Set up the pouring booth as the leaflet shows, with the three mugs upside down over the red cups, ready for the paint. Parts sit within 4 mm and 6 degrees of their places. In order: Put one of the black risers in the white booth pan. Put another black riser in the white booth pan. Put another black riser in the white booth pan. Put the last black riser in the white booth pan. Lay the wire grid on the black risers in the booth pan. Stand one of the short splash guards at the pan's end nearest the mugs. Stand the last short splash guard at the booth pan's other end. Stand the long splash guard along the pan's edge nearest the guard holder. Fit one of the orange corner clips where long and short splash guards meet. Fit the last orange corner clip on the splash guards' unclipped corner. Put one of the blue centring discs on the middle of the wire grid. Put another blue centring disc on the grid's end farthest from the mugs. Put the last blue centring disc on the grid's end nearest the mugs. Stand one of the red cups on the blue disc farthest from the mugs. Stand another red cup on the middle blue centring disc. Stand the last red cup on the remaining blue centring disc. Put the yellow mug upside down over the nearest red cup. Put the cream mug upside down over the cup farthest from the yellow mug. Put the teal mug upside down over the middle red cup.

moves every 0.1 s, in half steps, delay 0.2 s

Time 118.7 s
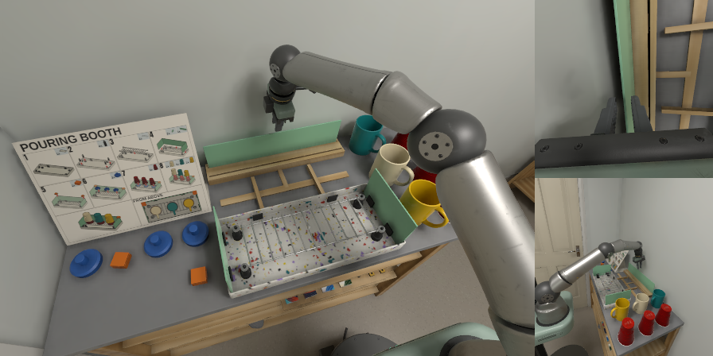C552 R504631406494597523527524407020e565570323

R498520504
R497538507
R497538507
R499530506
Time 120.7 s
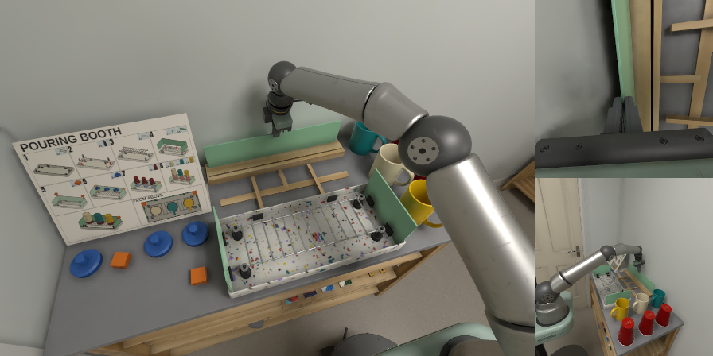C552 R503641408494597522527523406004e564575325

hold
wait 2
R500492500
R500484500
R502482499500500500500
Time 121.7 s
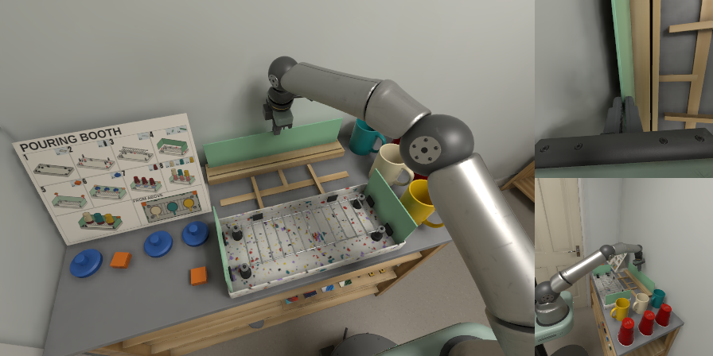C552 R503637407494598521527522406004e564575325

R503490489492500498500
R502488492
R502482492
R505478478499500498500
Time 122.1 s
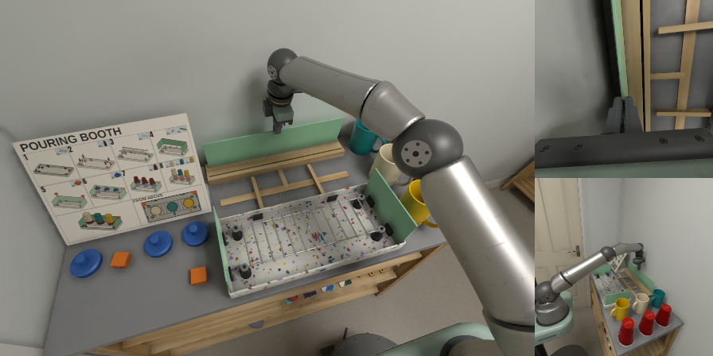C552 R504635405496599514527514405004e563576326

R511480460497500499500
R518484437496500500500e545432474
R523490420494500499500e550426467
R525496407492500498500e543426459
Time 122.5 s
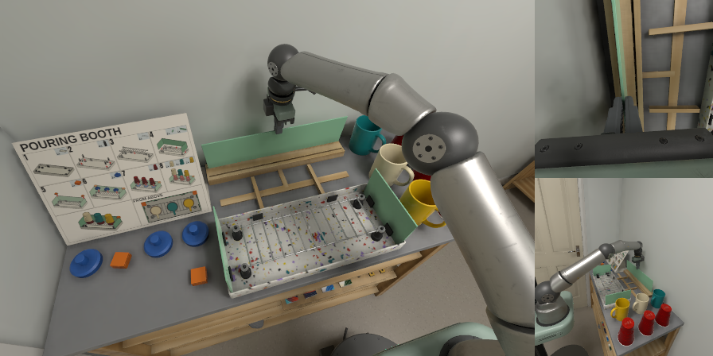C552 R505631398496599513527513405004e568566322

R525498403491500496500e537434456
R528498405491500496500
R527500406491500496500
R524500410492500498500
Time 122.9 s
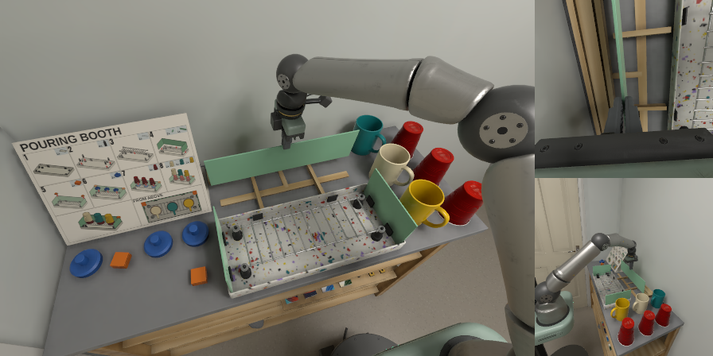C552 R511631378498600508527508404004e578551312

R521500419492500498500
R518498437493500497500
R512498455494500499500
R507500477
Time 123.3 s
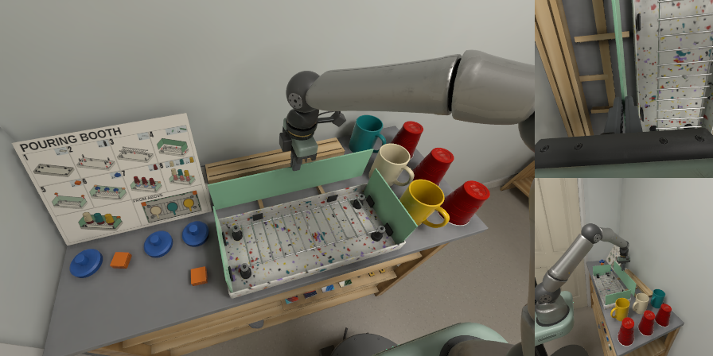C552 R516631359500600502527502404004e582542303

R503500493
hold
R498498501499500498500
hold
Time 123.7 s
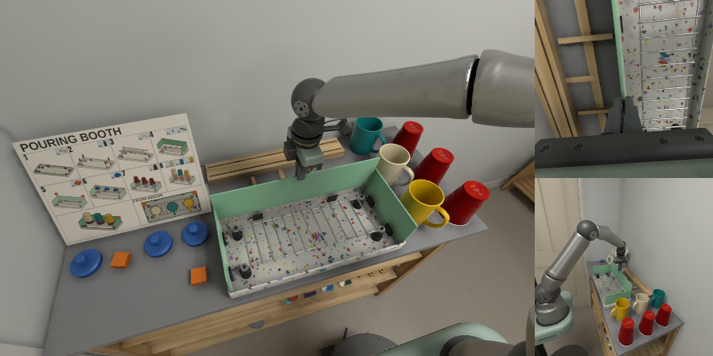C552 R518631355500600500527500404004e583540301

R500500500
hold
R500498500502500499500
R500498500502500496500
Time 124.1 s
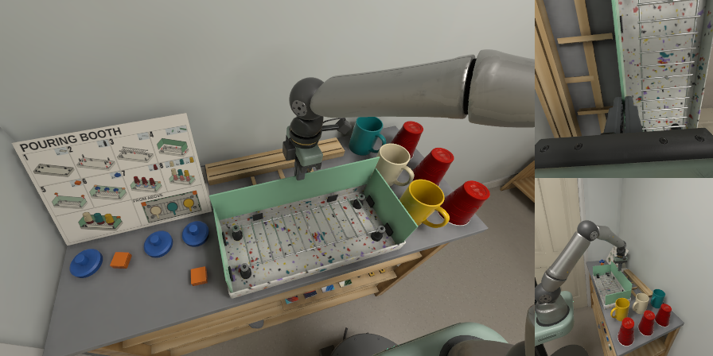C552 R517631355501600500527500404004e583541301

R500502500502500496500
R498510501
R494512499
R491512496
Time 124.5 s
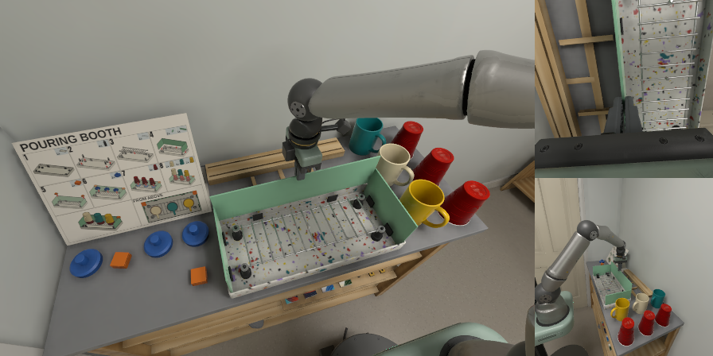C552 R517631355503600502527501404004e582541301

R493514497
R497518499
R503522501499500506500
R507526503498500508500
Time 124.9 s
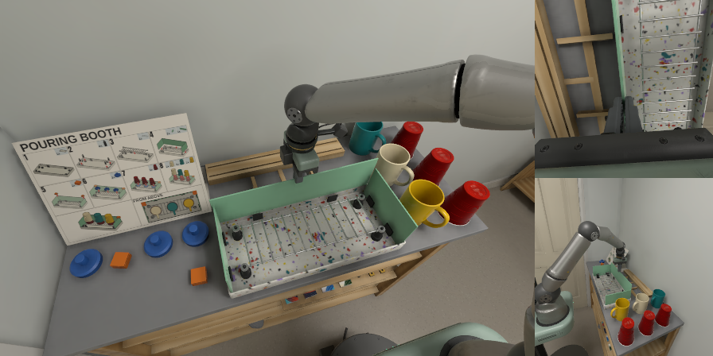C552 R517634355503600502527501404004e581542302

R504526502
R501522502
R500516500
R500512500
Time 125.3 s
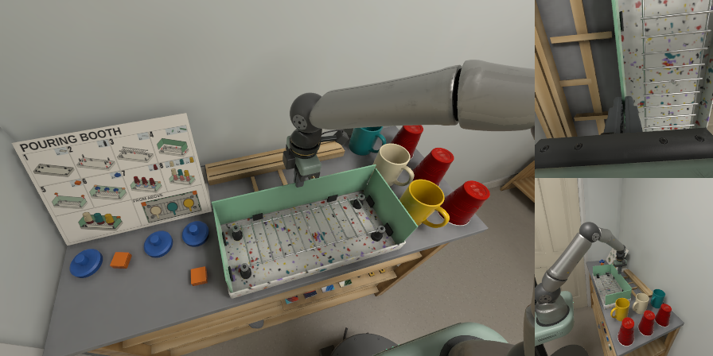C552 R517640355500600501527501404004e582543304

hold
R500502500
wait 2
R500502500500500500510
hold
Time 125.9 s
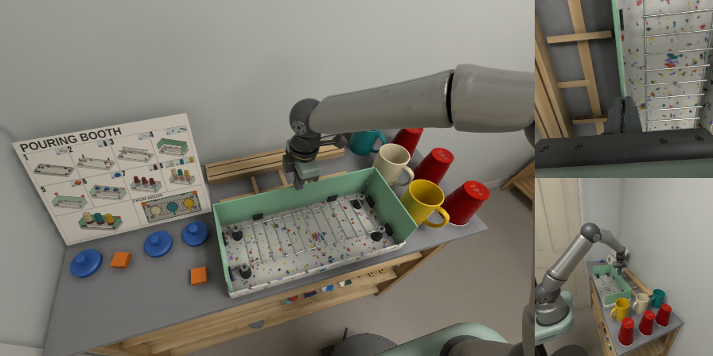C552 R517642355500600501527501404004e582543304

hold
hold
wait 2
R492480495
R482462485
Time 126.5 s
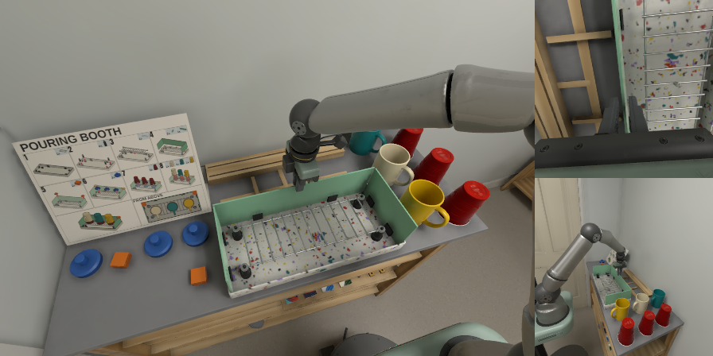C552 R517642355500600501527501404014e582543304

R462464469500508500500
R446476458500518500500
R439484455500526500500
R442486456500532500506
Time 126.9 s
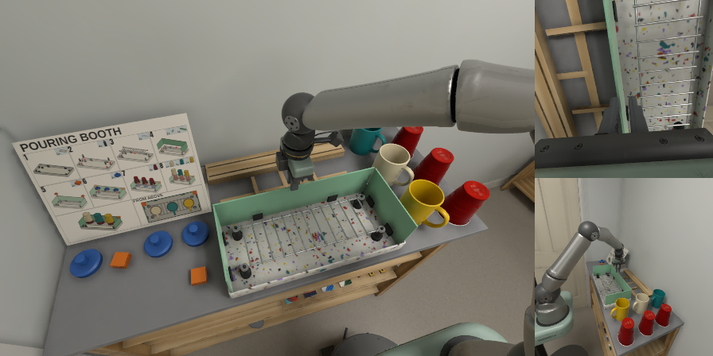C552 R510635349500600501521501402014e578541301

R445488456500536500500
R444490455500536500506
R445490456500536500500
R443490457498536501506
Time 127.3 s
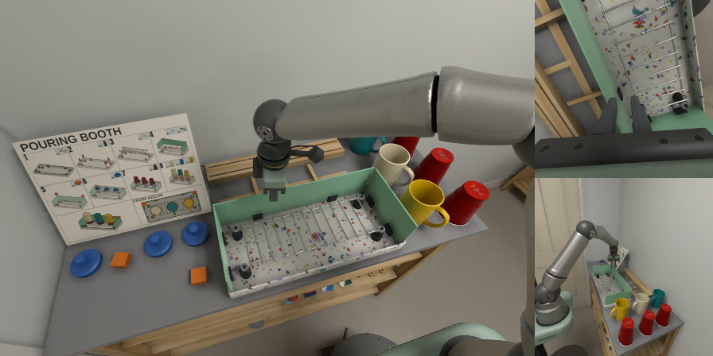C552 R497632339500600501495501400024e571541297

R443490457498536501500
R445492456500534500505
R444492455500534500500
R442492456500536500505
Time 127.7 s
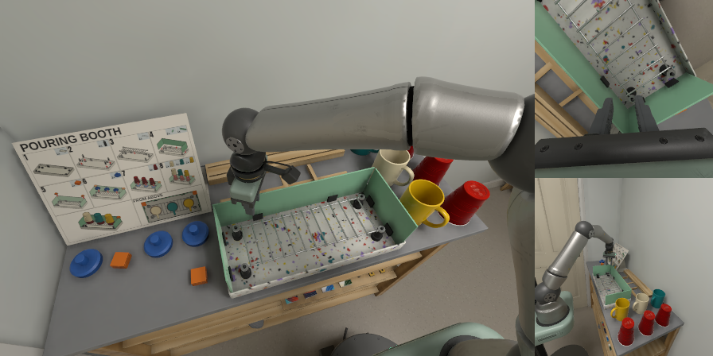C552 R485630330500600501468501405035e563543293

R443496457500536500500
R443502457500536500505
R445508456500536500500
R445514456498536501506
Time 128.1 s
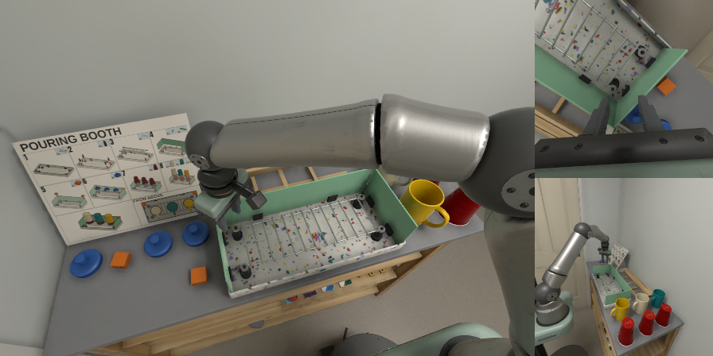C552 R472629320501600501443501418045e554546289

R446520458498536501500
R450530460500536500504
R455540464501536502500
R461548470501536502500
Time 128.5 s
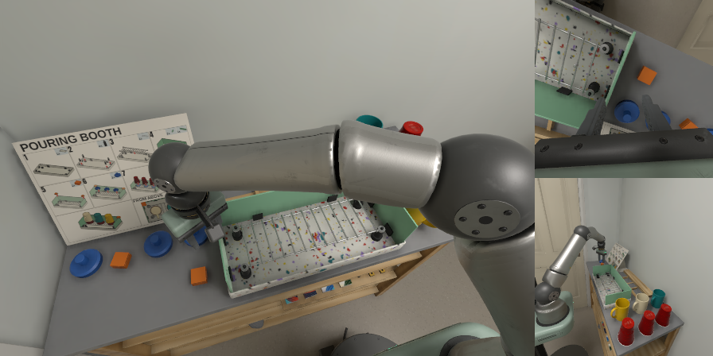C552 R460634311501600500423501437055e544552286

R469558477500534500500
R474564481500534500500
R484562489501534502500
R490558492501530502500
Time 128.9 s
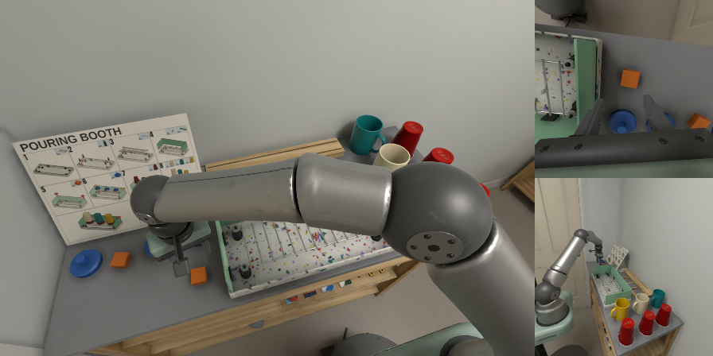C552 R453646305501600500408501460055e536558284

R495550496498524501500
R498536497498518501500
R501518502500510500500
hold
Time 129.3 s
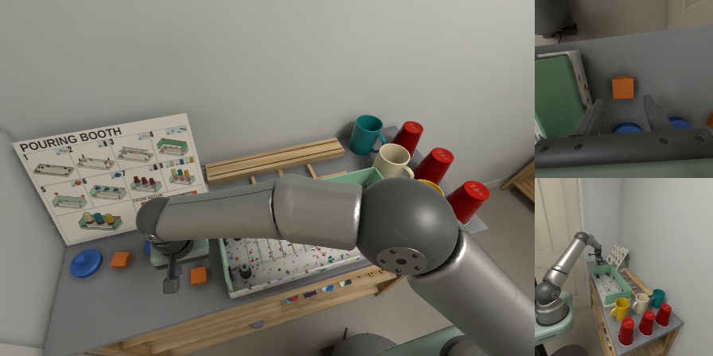C552 R452657304500600500402500478055e532562283

R500500500
hold
R500502500
R500522500e498508508
R500542500e493516511
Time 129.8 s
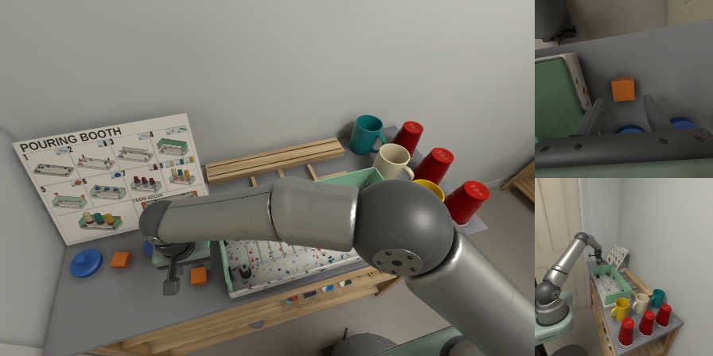C552 R452658304500600500402500479055e532562283

R499544503
R500538500
R500530500
R500524500
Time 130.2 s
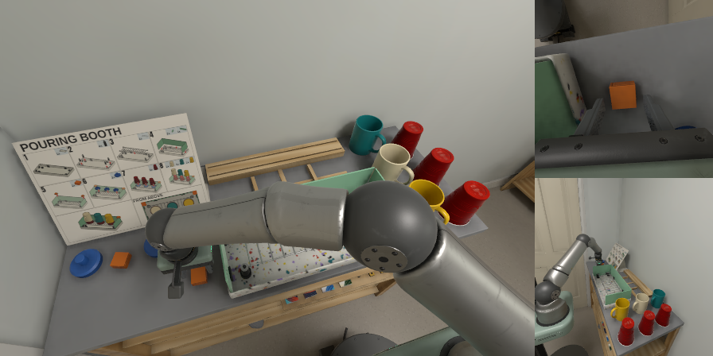C552 R452666304500600500402500479055e530566285

R500512500
hold
hold
R500500500500500500479
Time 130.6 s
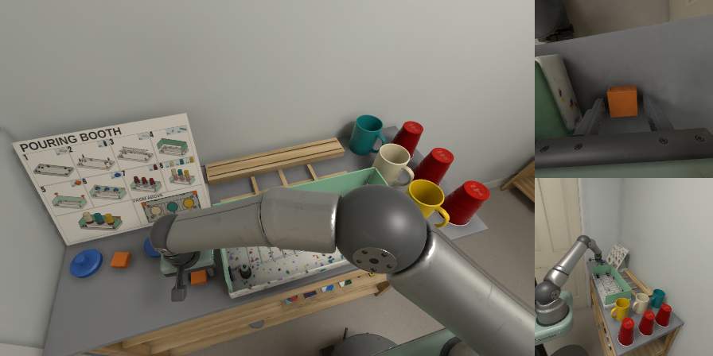C552 R452670304500600500402500479055e529567285

hold
hold
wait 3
R500472500500500500497
R500442500500498500500
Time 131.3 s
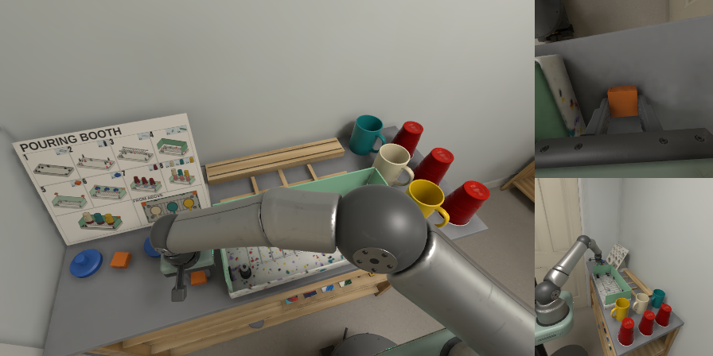C552 R452670304500600500402500479037e529567285

R500416500501494502500
R501404502500488500500
R510396505500480500500
R524400513500470500500
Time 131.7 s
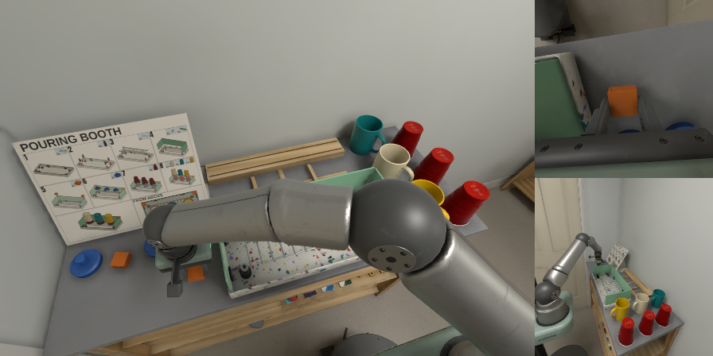C552 R452656304500600500403500476037e533560283

R552422527500466500500
R576446540499466498500
R590468548499468498500
R594482550500468500500
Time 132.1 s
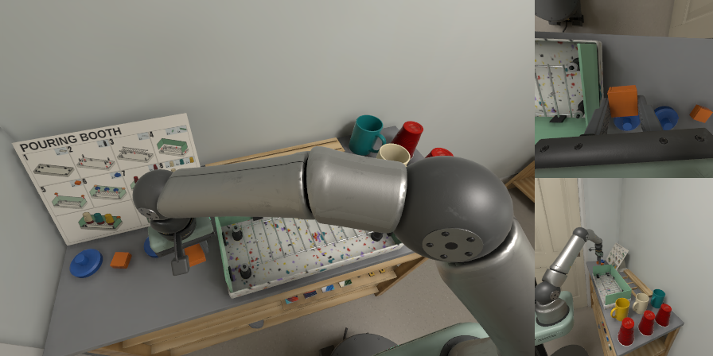C552 R460637309499600500411500455037e545549285

R597490551500466500500
R597490551499466498500
R595492552499468498500
R597492551502468499500
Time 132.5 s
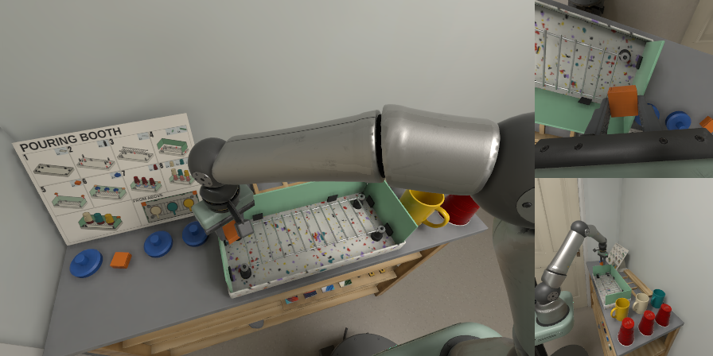C552 R481633320499600500425499434037e561540287

R597492551502466499500
R597490551499466498500
R596492554499466498500
R597492551500466500500
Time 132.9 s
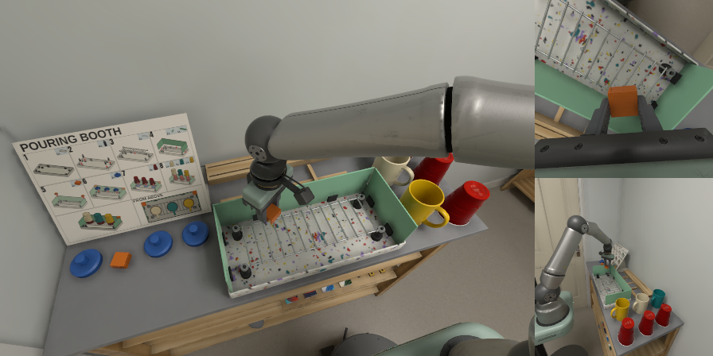C552 R502631331500600500444500417037e574535287

R597492551500466500500
R597492551500468500500
R595492552500468500500
R597490551502466499500e544496503
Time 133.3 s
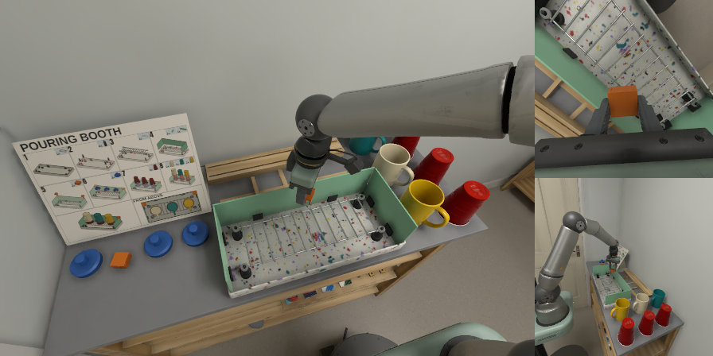C552 R527629344499600500470500405037e585532286

R597490551501466497500
R597492551499466498500
R595498552500466500500
R595504552500468500500
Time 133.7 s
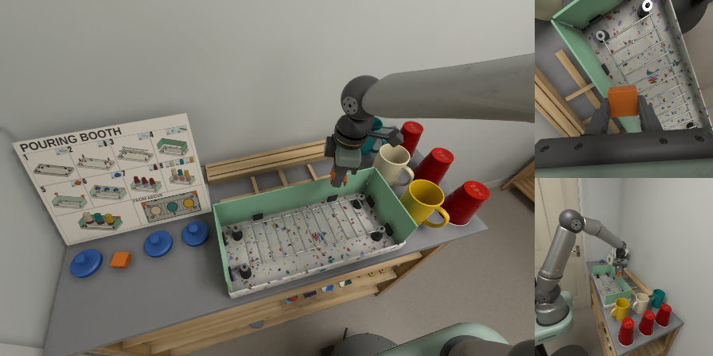C552 R545627354500600500492500400037e594531287

R589516549502468499500
R577530542502470499500
R551540525500476500500
R524542513500484500500
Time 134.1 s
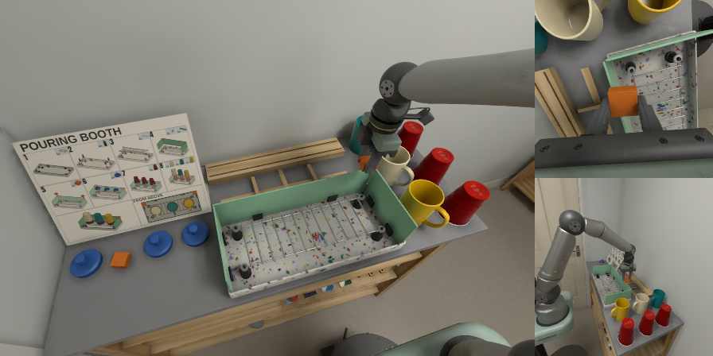C552 R565629365500600500517500401037e601533291

R508526505502492499500
hold
R500500500500500500500
hold
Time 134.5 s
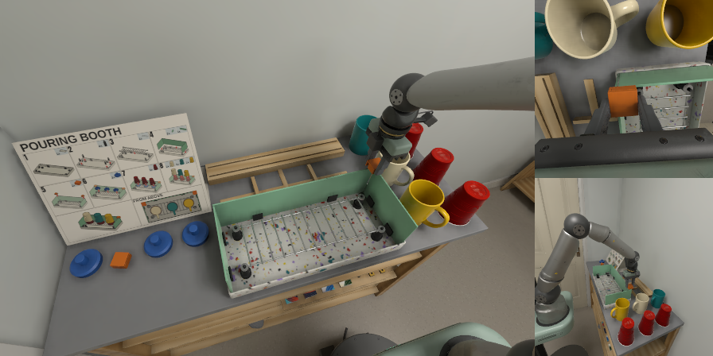C552 R571636367500600500527500404037e602534294

hold
R500504500
R501512502
R501516502
